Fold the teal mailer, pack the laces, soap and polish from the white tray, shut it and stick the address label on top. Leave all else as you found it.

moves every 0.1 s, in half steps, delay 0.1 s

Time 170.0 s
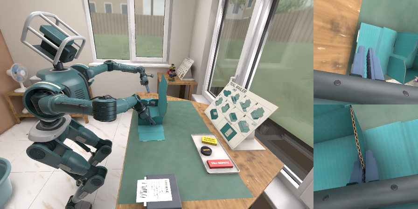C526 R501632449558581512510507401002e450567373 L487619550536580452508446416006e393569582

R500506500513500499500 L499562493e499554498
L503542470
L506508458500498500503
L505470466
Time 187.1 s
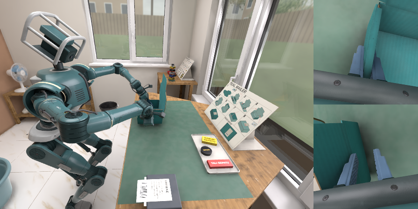C526 R498619436528575559505561421031e435566346 L496631509558581501506497400009e418569565

R500490545495524467500
R501488547491520471512
R499490559482512479500e542482564
R496492578473504487516e555470593 L498500483503502500500
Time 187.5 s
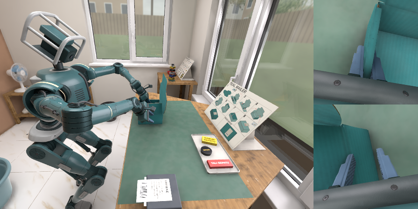C526 R498618443554570547503554416047e439561353 L496631511559581503507498400009e417570566

R493496578471496494500e549466595 L498498470
R489500573473490497504
R489510563469486501500
R500500497506500500503 L500500500500500500500
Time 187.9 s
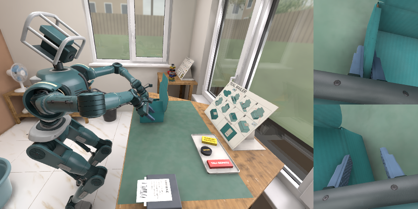C526 R499617448560576524500530405050e446554367 L496631516558581506510500401009e416570567

hold
hold
hold
L500500494500502500500
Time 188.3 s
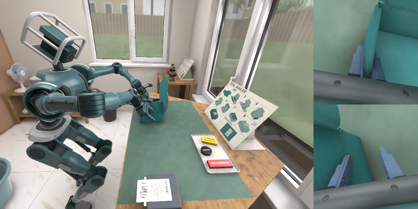C526 R500617446560575527499535406052e444556362 L496631516558581505510499401009e415570568

R500500506
hold
hold
R504498502517484507494 L499502498501500502500
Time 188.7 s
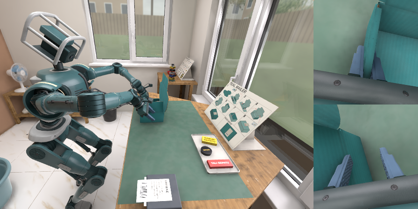C526 R500617447560575528500535406052e444556362 L496631516558581505510499401009e415570568

R508494501533470514493 L498502504503500503500
R510492505545476511500
R505494512545490509500
R500498521531498505500
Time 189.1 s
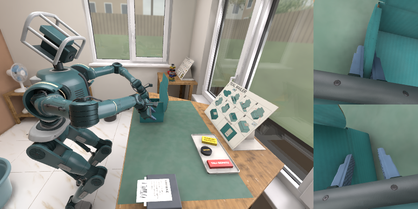C526 R501616448548567556509560420045e440563353 L496631516558582506510500401009e415570568

R500498527515500502500
R498498523
hold
hold
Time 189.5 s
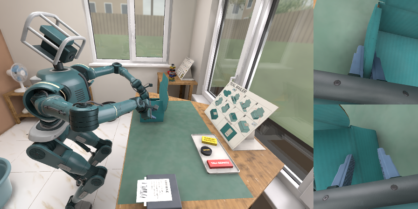C526 R501616451548564560508565424044e440565353 L496631517558581505511499401009e415570568

hold
R498502523495500497503
R500504540486502493506e527484546
R498504552471502491500e536472569
R495506555458502489511e541466589
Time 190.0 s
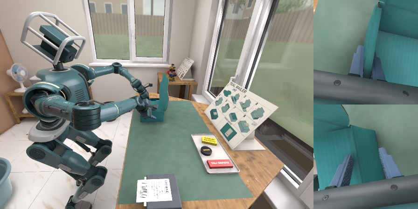C526 R501616455551566555509559420049e444562360 L496631518558581506511500401009e415570568

R497508540458502492500e533466586
R500508524464502495500 L499502493497502503500
R504512510459500496497
R504516505455500494500
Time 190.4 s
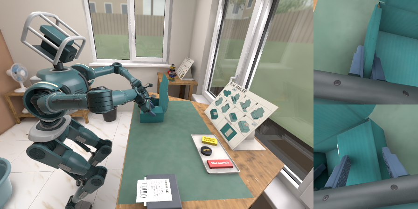C526 R500617462555576534511534407059e449555376 L496631517558581506511500401009e415570568

R504512502468500496500
hold
hold
hold
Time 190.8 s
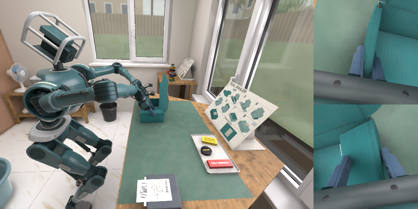C526 R500619463557580520511516402057e450553383 L496631517558581506511500401009e415570568

hold
hold
R504518502480500499497
R504532502464500495489
R504538502468500496500
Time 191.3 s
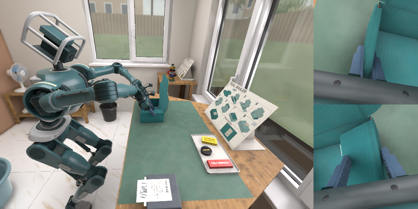C526 R501621462558581512511507401051e451552389 L496631517558581507511500401009e415570568

R504544499480498499486
R503544492490498501500
R504542489496498501490
R504532480497498503492
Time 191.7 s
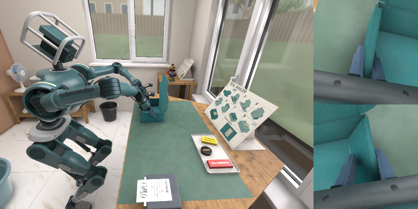C526 R502626460560580500511492401032e452554393 L496631518558581507511501401009e415570568

R503518473500500503490
R503512476501502502500
R503508482501502502490
R504504489500502503490
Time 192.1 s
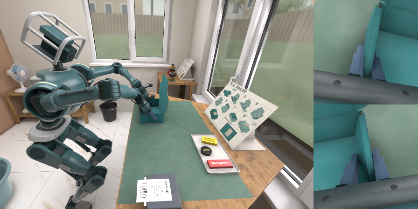C526 R502628458560580504512496401023e451554389 L496631516558582506511500401009e416570567

R503502492497502503490
R503498492496502501491
R502498493494502500492
R503500495494502500493
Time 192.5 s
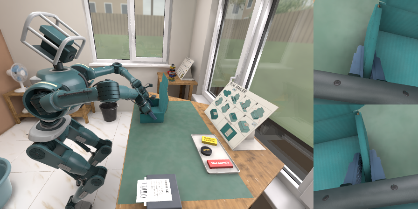C526 R502627457559581506512499401013e451554387 L496631517558582506511499401009e415570568

R502500496494500500494
R502502499494500500495
R502502499494500500495
hold
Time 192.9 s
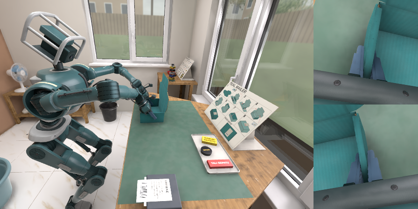C526 R503627457559581505512498401009e451554387 L496631517557582506511499401009e415570568

hold
R500518497497500500507
R500536497
R500544497496500501507
R500552497494500502507
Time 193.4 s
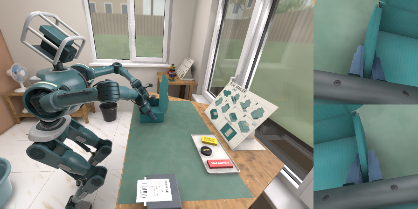C526 R503628457560580506512499401010e452556387 L496631517557582506511500401009e416570568

R500542497
R500534497
R500532497496502501500
R500532497
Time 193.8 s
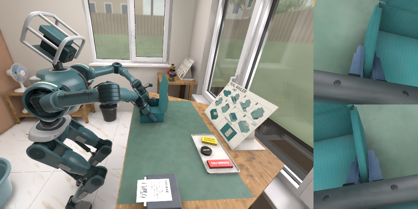C526 R503631457559581506512498401010e452557388 L496631517557582506511500401009e416570567

hold
hold
hold
R502512496496502498522 L500500500
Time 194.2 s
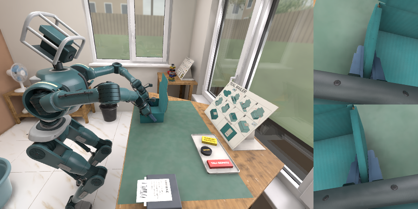C526 R502631457558581506512498401010e452557388 L496631517557582506511500401009e416570567

R498490494 L505498496
R479460494e490464495 L524498479
R458430497 L548500458
R446418496499500498500 L568500441
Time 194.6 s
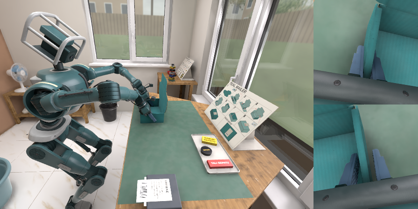C526 R499626456558581504512497401032e450551386 L499631514557582506510500401009e420570564

R442420498 L578502437
R449434481 L577506433
R464458449 L567508434513484502514
R477476425 L540506457
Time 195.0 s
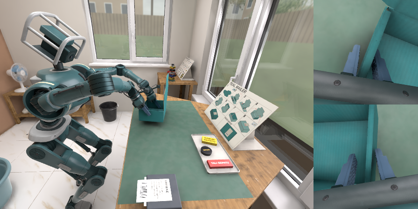C526 R490613448559581501509495401034e445543376 L514630503558582496503493400020e429572551

R483484417 L512498487514484501500
R491492444 L482466500
L459438499
R500502497 L446420499
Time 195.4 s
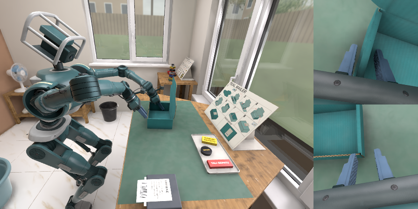C526 R488610435559581504512496401032e440543363 L515626498557582505509499400032e430568549

L440418502
L438424530
R500500500 L436432564
L437440579
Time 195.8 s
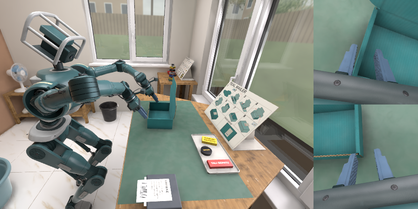C526 R488610435559581504512496401032e440543363 L504612500557582506510500401032e425561555

L437442579
L440442577
L439442580
L438442578
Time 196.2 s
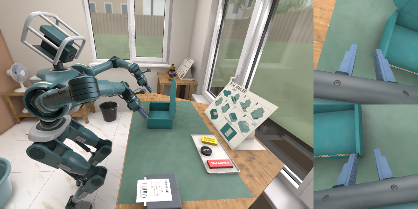C526 R488610435559581504512496401032e440543363 L489598518557582506511500401032e406557573

L438442578e415492548
L438440578
L443444574
L463466546
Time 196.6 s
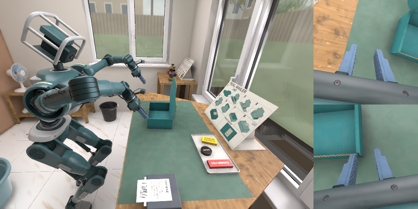C526 R488610435559581504512496401032e440543363 L476585535557582506511500401032e389557582

L488490516
hold
hold
L500500500
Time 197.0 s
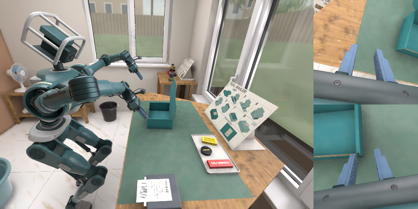C526 R488610435559581504512496401032e440543363 L472583538557582506511500401032e387557583

hold
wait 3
B504499500
R499498498 B515495500
R500500500 B527490500
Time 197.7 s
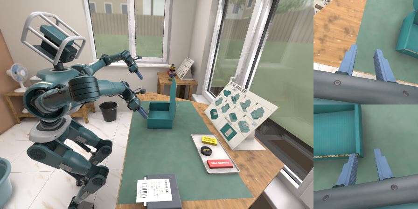C526 R489610435559581504512496401032e442543363 L474582538557582506511500401032e389557582

B532489500
B525491500
hold
B501499500
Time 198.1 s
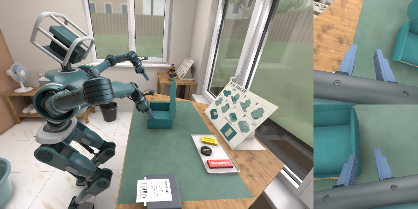C526 R501610432558581504512496401032e453543360 L486583535557582506511500401032e400557580

B499501500
B502500500
B504499500
B505498500
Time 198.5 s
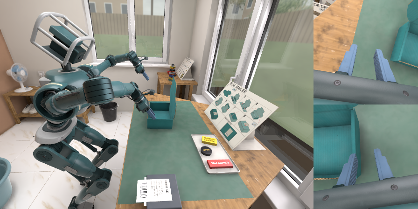C526 R501610432559581504512496401032e453543360 L486583536557582506511500401032e400557580

B505498500
B506498500
B507498500
B508497500
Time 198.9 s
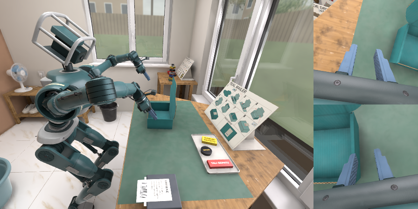C526 R503610432559581504512496401032e456543360 L488582535557582506511500401032e403557579

B509497500
L500500500 B510497500
B510497500
B510496500
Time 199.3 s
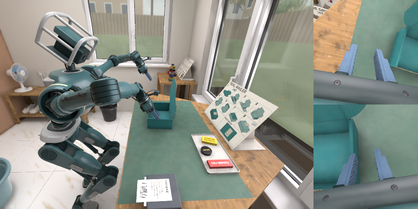C526 R507610431559581504512496401032e460543359 L493583534557582506511500401032e407557578

B510496500
B510496500
B510497500
B510497500
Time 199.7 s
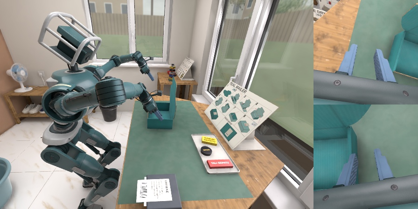C526 R512610430559581504512496401032e464543358 L497583533557582506511500401032e411557577

B510496500
B510496500
B510497500
R500500500 B510497500
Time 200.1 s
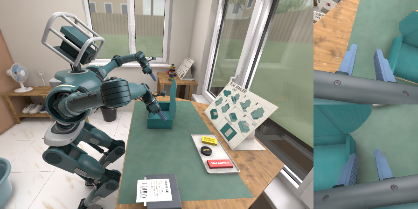C526 R516610429559581504512496401032e469543357 L501582532557582506511500401032e416557576

B509497500
B508497500
B507497500
B507498500
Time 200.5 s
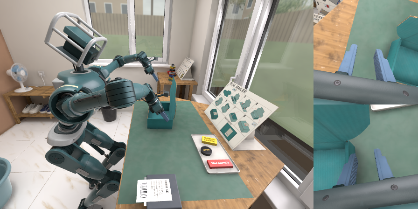C526 R520610428559581504512496401032e472543356 L505582531557582506511500401032e419557575

B506498500
B505498500
B504498500
B503499500
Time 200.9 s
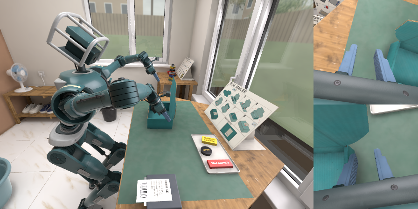C526 R522610427559581504512496401032e474543356 L507582531557582506511500401032e421557575

B503500500
hold
hold
hold
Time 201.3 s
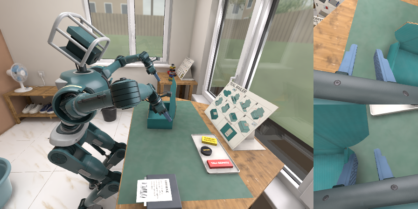C526 R523610428559581504512496401032e475543355 L508583531557582506511500401032e422557575

B501499500
B502499500
B503499500
B503499500
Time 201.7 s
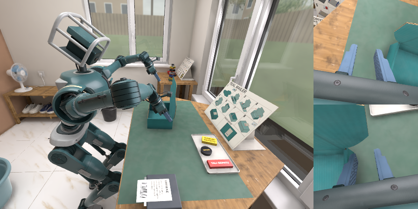C526 R524610427559581504512496401032e476543355 L509582531557582506511500401032e423557575

B504498500
B504498500
B504498500
B504499500
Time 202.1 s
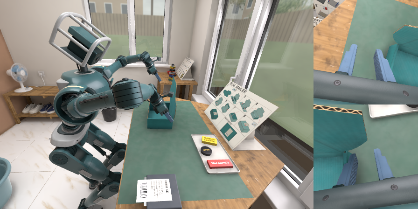C526 R525610427559581504512496401032e478543355 L510583530557582506511500401032e425557574

B505499500
B505498500
B505498500
B505498500
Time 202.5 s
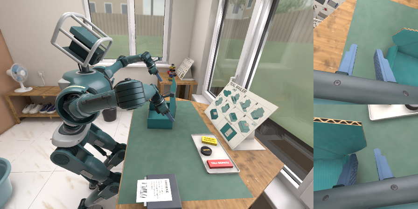C526 R528610426559581504512496401032e480543354 L513582530557582506511500401032e427557574

B505499500
B505499500
B505498500
B504498500
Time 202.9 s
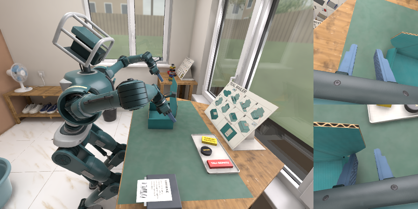C526 R530610426559581504512496401032e482543354 L515583529557582506511500401032e429557573

B503499500
B502499500
B502499500
hold
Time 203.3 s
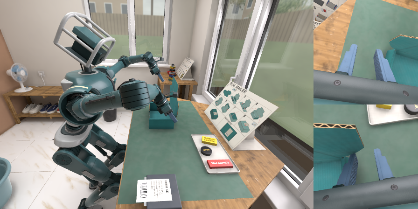C526 R531610426559581504512496401032e483543353 L516582529557582506511500401032e430557573

hold
hold
hold
hold
R530504461500502506528
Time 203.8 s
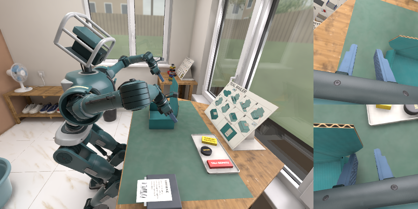C526 R531610426559581504512496401032e483543353 L516582529557582506511500401032e430557573

R559510419501502510500
R573512399502504514500
R569512403502504514500
R570510404501504513500
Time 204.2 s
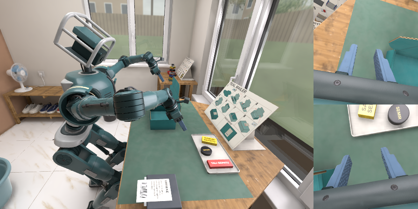C526 R544612407551586503509498400060e479549343 L516582529557582506511500401032e430557573

R573512401501502513500
R572510403501502513500e498518489
R569508405501502513500e503514497
R570508404501504513500
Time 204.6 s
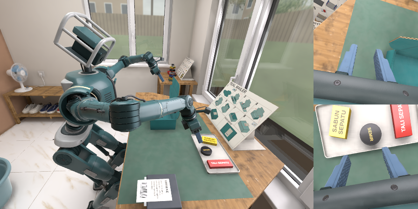C526 R560614387543590503508499400060e478553339 L516582529557582506511500401032e430557573

R570510404501504513500
R556510424501502510500
R537504449500502506500
R519502473
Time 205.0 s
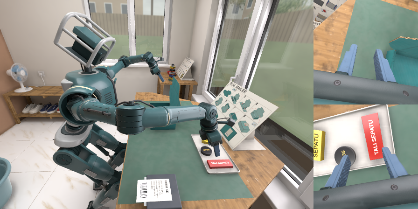C526 R571616371536593503506501400060e482558343 L516583529557582506511500401032e430557573

R508500491
hold
hold
hold
hold
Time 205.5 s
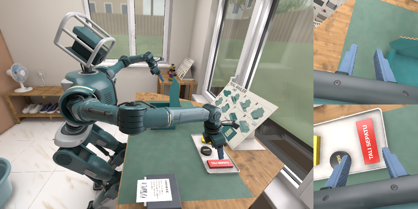C526 R572616369536593502505500400060e482558343 L516582529557582506511500401032e430557573

R513530497500500500497
R524562495
R527574495
R524564495
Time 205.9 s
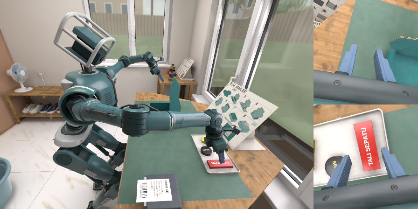C526 R576626369536593502505500400057e485563346 L516583529557582506511500401032e430557573

R519544497
R511530501
R506514500
R501506502
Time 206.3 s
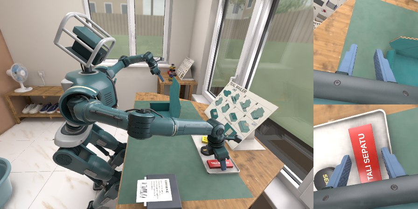C526 R579633368536593502505500400057e488568349 L516582529557582506511500401032e430557573

hold
R500500500500500500480
hold
hold
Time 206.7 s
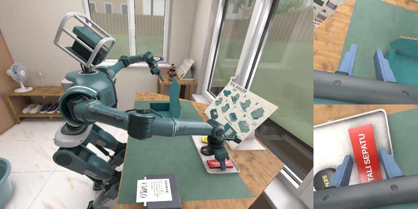C526 R579633368536593502505500400042e488568349 L516582529557582506511500401032e430557573

hold
hold
hold
R491462508
R476428518
